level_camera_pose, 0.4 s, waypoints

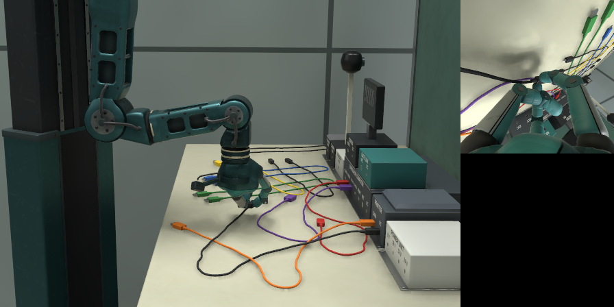R 47 448 1406, 23 77 60, 28 -64 71, 20, tips 0 29 104, 12 7 150, -11 7 150. Base. Camera 480, 0 23 97, 100 -1 0
R512612601523577560528436571020t500500500i500500500m500500500 B500500500

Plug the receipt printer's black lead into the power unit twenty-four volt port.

R531608567548576544556435551006i486491492m514491492
